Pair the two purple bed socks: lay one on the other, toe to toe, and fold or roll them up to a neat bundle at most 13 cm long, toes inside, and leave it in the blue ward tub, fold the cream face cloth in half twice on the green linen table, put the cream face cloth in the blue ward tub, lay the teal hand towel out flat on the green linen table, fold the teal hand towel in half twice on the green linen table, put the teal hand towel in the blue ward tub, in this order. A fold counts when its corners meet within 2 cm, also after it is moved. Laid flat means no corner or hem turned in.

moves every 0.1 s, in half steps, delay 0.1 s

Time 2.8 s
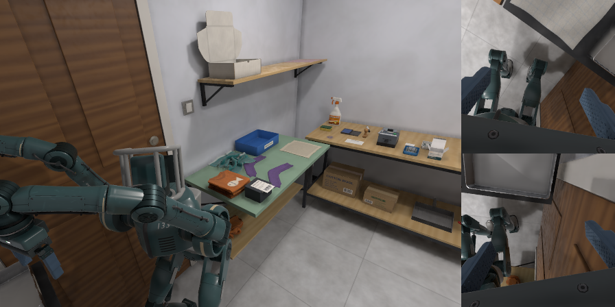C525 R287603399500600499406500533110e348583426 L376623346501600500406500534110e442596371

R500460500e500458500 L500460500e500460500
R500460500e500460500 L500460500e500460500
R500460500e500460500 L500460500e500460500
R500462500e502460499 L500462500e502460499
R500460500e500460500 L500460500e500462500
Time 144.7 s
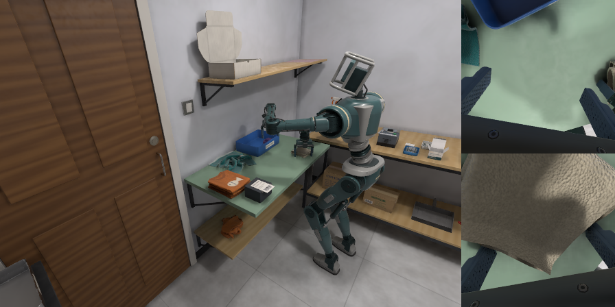C525 R626705637501600499600499492110e686637681 L565663640501600500597499522110e556616566

hold
hold
R502504508504500503490
R502504508504500503490
R498504505501498502490
R496502505501498502490
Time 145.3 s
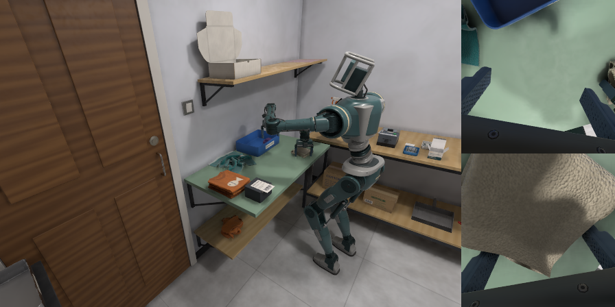C525 R627705638501600499600499492100e686637681 L565663641501600500597499522110e556616566

R496502505501498502490
R497502504501500502490
R499502503501500502490
R498502501501500502490
R498502501501500502490
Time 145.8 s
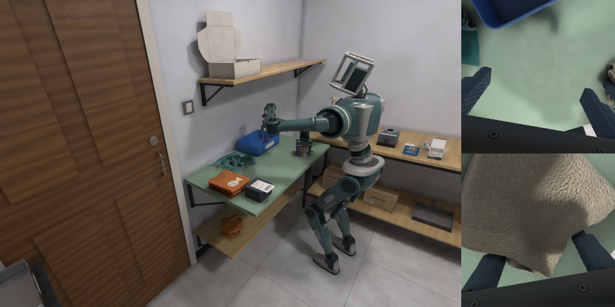C525 R626705638501600499600499493076e686636681 L565663641501600500597499522110e556616566

R498502501501500502490
R497502499501500502490
R496502500501500502490
R497504499501500502490
R498502501501500502490
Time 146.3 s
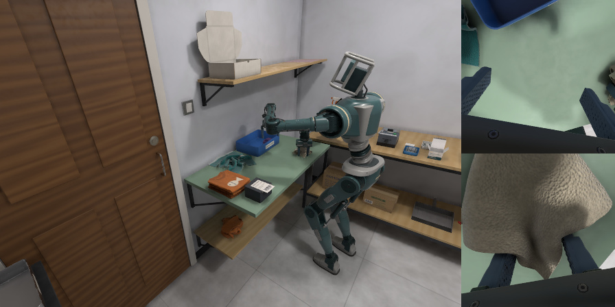C525 R627705638501600500600499493053e686636681 L565663641501600500597499522110e556616566

R497502502499500503490
R497502502499502503490
R498502501501502502490
R497502499501500502490
R496502500501500502490
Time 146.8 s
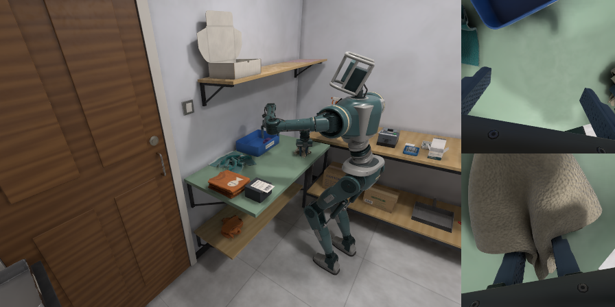C525 R627705638500600499600500493029e687637681 L565663641501600500597499522110e556616566

R496502500501500502490
R496502500501500502490
R496502500501500502490
R496502500499500503491
R497502499499500503491
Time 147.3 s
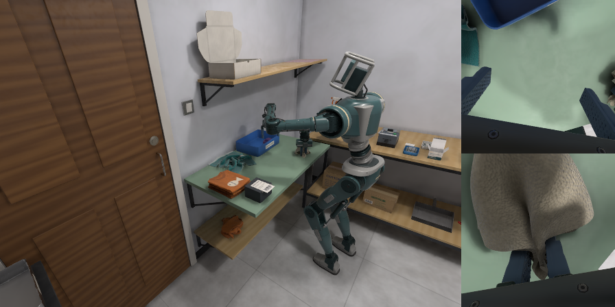C525 R627705638501600500600499493017e686636681 L565663641501600500597499522110e556616566

R497502499501500502492
hold
hold
hold
hold
R497472504
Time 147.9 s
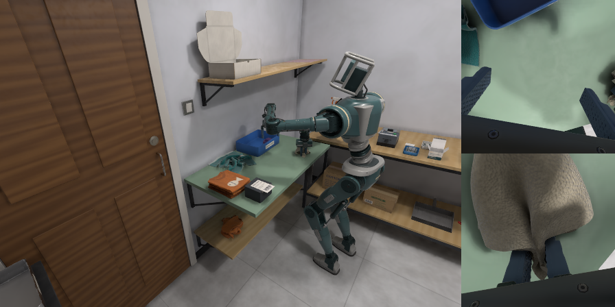C525 R626705638500600500600500493017e686636681 L565663641501600500597499522110e556616566

R499440507
R504422516
R508420523500498500500
R513418536500496500500e523450524
R517418548500494500500e536448528
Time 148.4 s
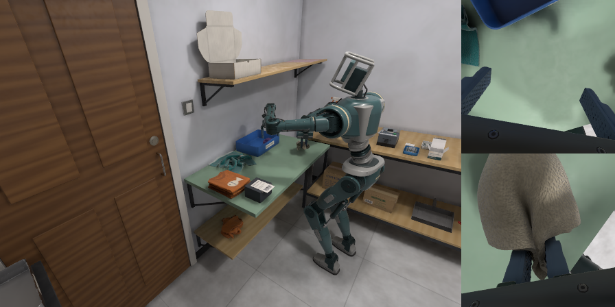C525 R627688643500600500600500494016e689629685 L565663641501600500597499522110e556616566

R519416556500492500500e539450524
R520416557500492500500e542450522
R521416559500492500500
R522418561500492500500
R521418559500492500500
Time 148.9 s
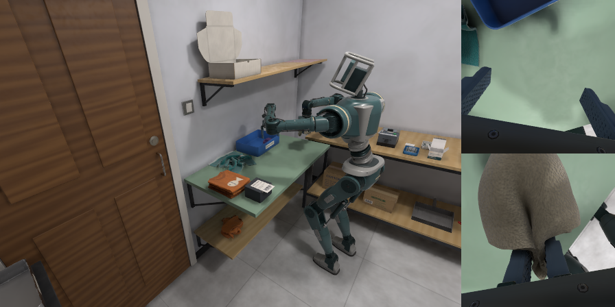C525 R633664658499600500600501500016e699615692 L565663641501600500597499522110e556616566

R519422556500492500500
R512454534
hold
R500500500
hold
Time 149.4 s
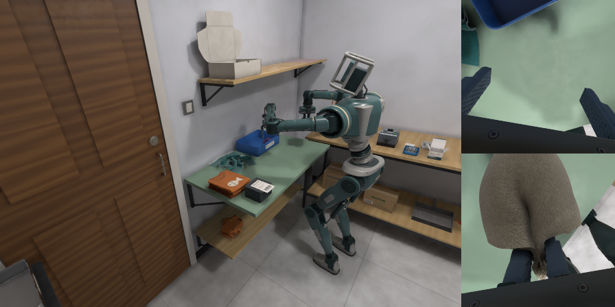C525 R636651668499600499600501503016e707608694 L565663641501600500597499522110e556616566

hold
hold
R500500500500496500500 B500502501
B500507503
B500512506
B500516508
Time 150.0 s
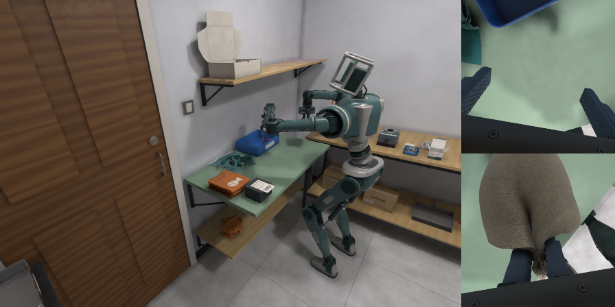C525 R634651667499600499600501505016e705608693 L563663639500600500597500523110e555616565

B500520510
B500524511
B500527513
B500530515
B500533516
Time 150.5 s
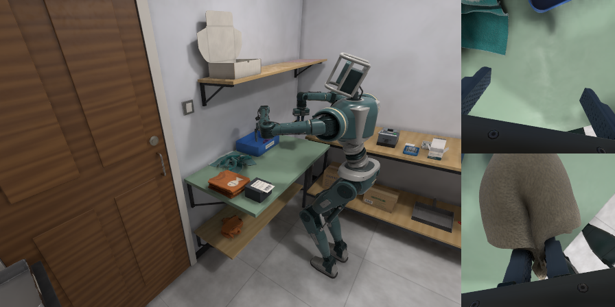C525 R620651656499600499600501509016e691608686 L550663625501600500596499527110e546616552

B500535517
R499500498 B499536517
B499537518
B500536518
B500535518
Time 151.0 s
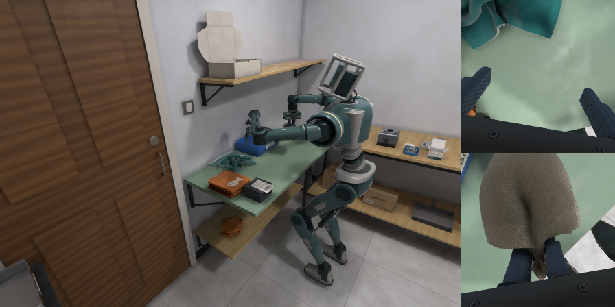C525 R599651639499600499599501516016e669608674 L532663603501600500594499534110e533616531

B500534516
B500532515
B499530515
B499527514
B500523511
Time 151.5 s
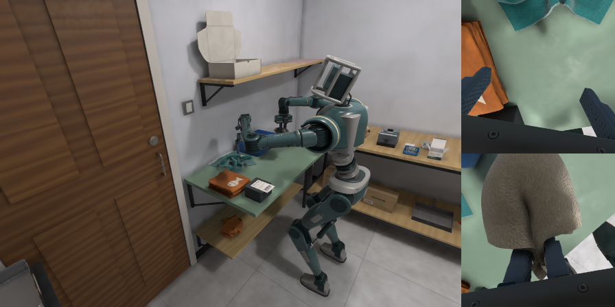C525 R582651622499600499598501522016e648608661 L516663583501600500592499539110e522616509

B500519509
B500515507
B500511505
B500505503
hold
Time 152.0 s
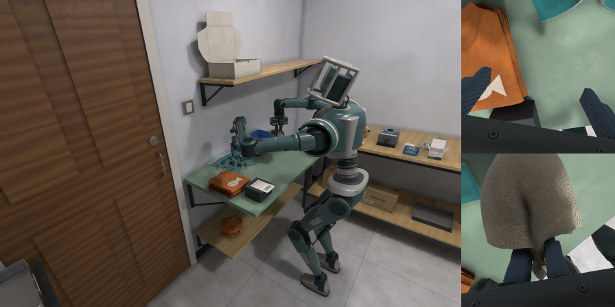C525 R573651613499600499597501525016e637608653 L509663572501600501591499542110e516616498

hold
hold
hold
R497498548
R495496594503500501500
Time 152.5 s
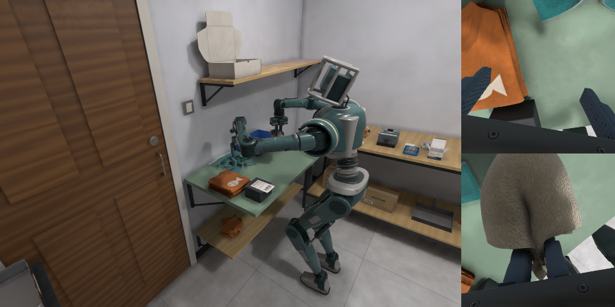C525 R573651615499600499597501525016e637608653 L509663572501600500591499542110e516616497

R495496610504500503500
R493498607505498504500
R490498606
R488498607505500502500
R479502606506500503500
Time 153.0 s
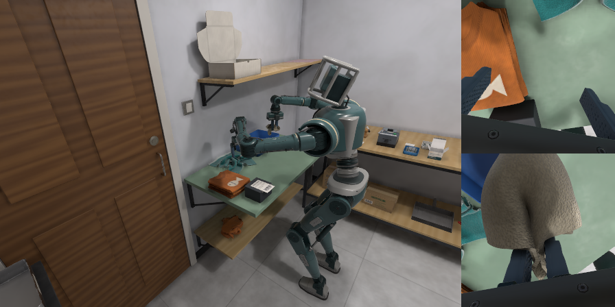C525 R571651645497600501597503524016e645609656 L509663572501600500591499542110e516616497

R469506597506498506500e484492495
R456510590506498506500
R447512586507500505500
R442518580507500505500
R441524574507498508500
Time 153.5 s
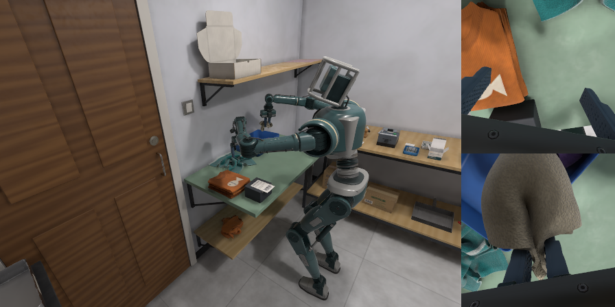C525 R560653671494600506597505524016e638608654 L509663572500600500591499542110e516617497

R449540560507498508500
R461558545
R477574524504498503500
R490580506504498503500
R496582497502500503500e506532499
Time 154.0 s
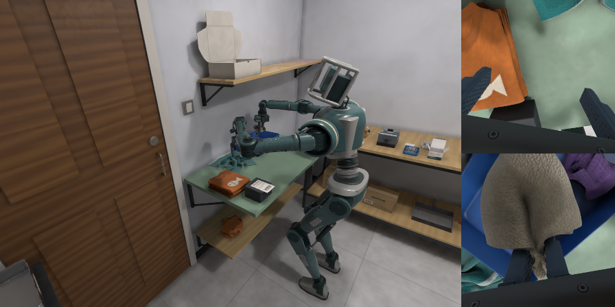C525 R550668683490599509597508525015e624613646 L509663572501600500591499542110e516617497

R499578494e505532497
R500574491e499536494
R500574488500498500500
R503568485499498498500
R504564479498500497500
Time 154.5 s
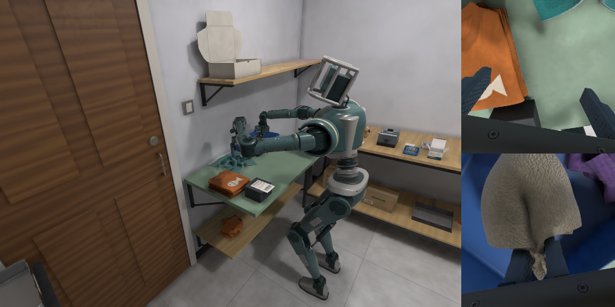C525 R550690681489599509597508525015e624623645 L509663572501600500591499542110e516616497

R505556476495500496500
R506548478
R503528485
hold
R500500500499500498500
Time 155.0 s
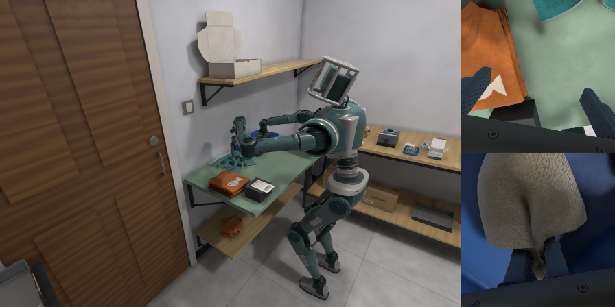C525 R551702676491599507597507524015e623630642 L509663572501600500591499542110e516616497

hold
hold
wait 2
R501498502
hold
R501500502
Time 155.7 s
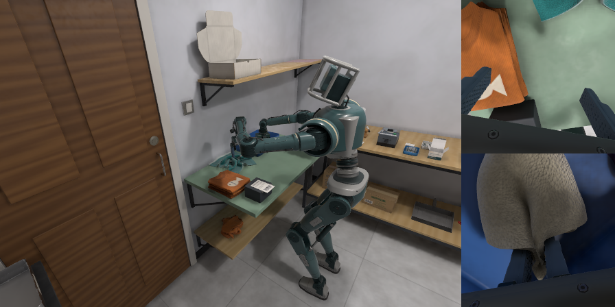C525 R551701676492599506597506524015e622630642 L509663572501600500591499542110e516616497

hold
hold
hold
R500500500500500500537
hold
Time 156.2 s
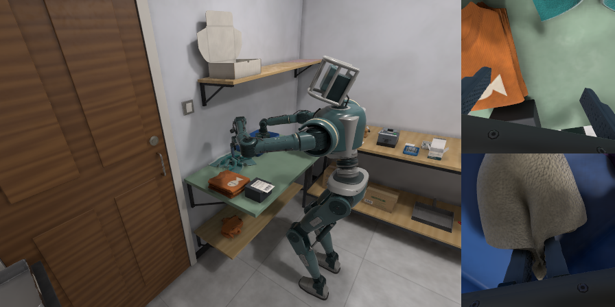C525 R551701676492599506597506524020e622630642 L509663572501600500591499542110e516616497

hold
hold
hold
hold
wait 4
R501484497499500498500
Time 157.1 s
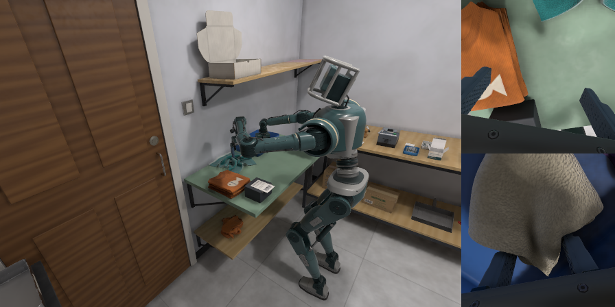C525 R551701676492599506597506524052e622630642 L509663572501600500591499542110e516616497

R502458495497500495500
R502436492496500493500
R502422487493500492500
R504412482493500492500e502452512
R506406478494500494500
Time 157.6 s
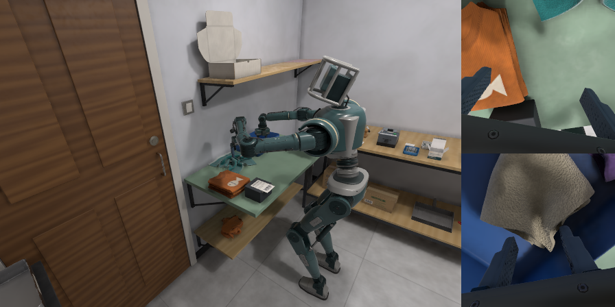C525 R552689674496600503597503524052e622624644 L509663572501600500591499542110e516616497

R506428483495500496500
R502466492
hold
hold
hold
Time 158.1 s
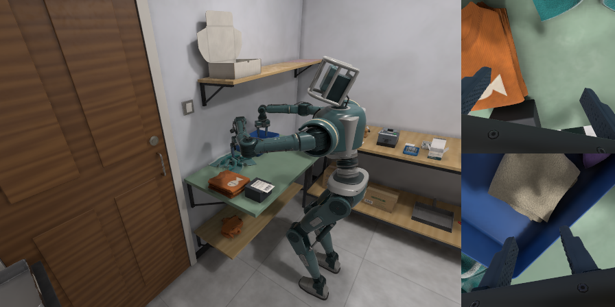C525 R553674671500600500597500524052e624617646 L509663572501600500591499542110e516617497

hold
hold
R499502498
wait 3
R497520504505480502483
R495538507512458505500
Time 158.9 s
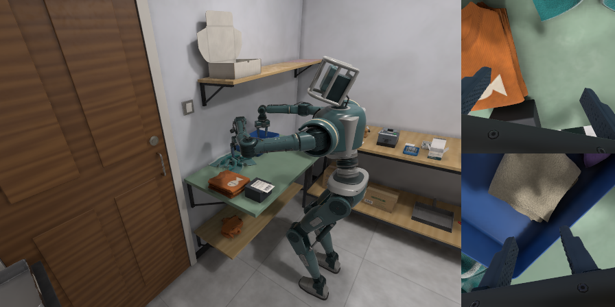C525 R553674671500600500597500524052e624617646 L509663572501600500591499542110e516617497

R495546507513450507500
R495544507513450507500
R494550506515450506500
R497554506515454503500
R497556504512468500500e505518497
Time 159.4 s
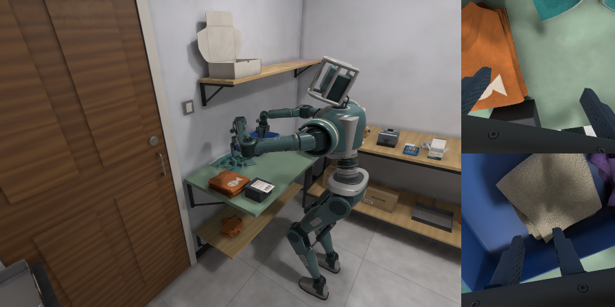C525 R551686673491599511577500564035e628623648 L509663572501600500591499542110e516617497

R497554504507480501500
R498550501503490501500
R500546500
R500526500
R500508500
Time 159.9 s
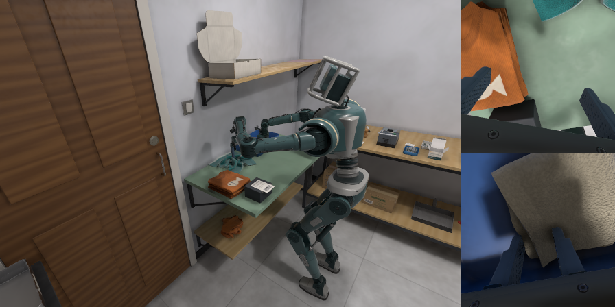C525 R551700673488598515564496577035e628629646 L509663572501600500591499542110e516616497

hold
hold
R504502503500500500490
R509502509500500500490
R512502514500502500490
R511504512500502500490
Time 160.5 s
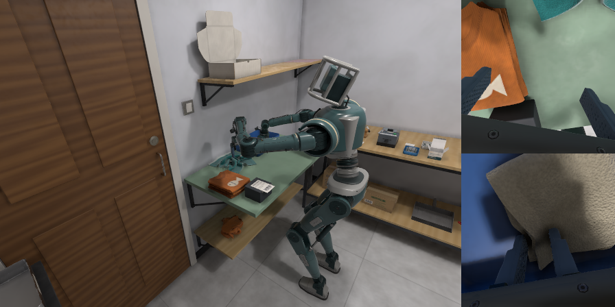C525 R551701674488598515564496577026e628629646 L509663572501600500591499542110e516616497

R509504509500500500490
R505504504498500501492
R503504501499500498493
R503504501499500498495
hold
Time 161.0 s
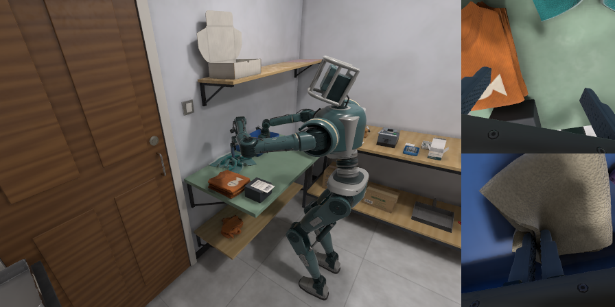C525 R553701676488598515564496577008e629629647 L509663572500600500591499542110e516616497

R500506500
hold
hold
R506486506498502497500
R509466511498504492500
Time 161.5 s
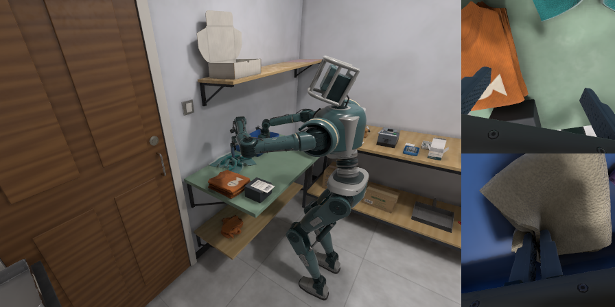C525 R553701676488598515564496577007e629629647 L509663572500600500591499542110e516616497

R510458515497506490500
R507458512497504490500
R507476508
R502492503
R501500502
